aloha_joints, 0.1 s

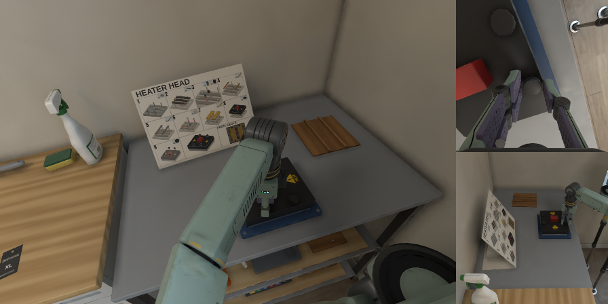R joints -95 111 65 132 58 93 -110, 515 113 934, 0 0 -100, -92 38 0, 30. Torso joints 580. Base. Camera 211 235 1459, 71 -10 -69, -25 -96 -11
[-1.655, 1.935, 1.134, 2.299, 1.016, 1.630, -1.920, 0.25, 0.580, 0.000, 0.000, 0.000]

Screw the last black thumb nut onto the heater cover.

[-1.662, 1.952, 1.139, 2.297, 1.007, 1.617, -2.451, 0.16, 0.579, 0.000, 0.000, 0.000]
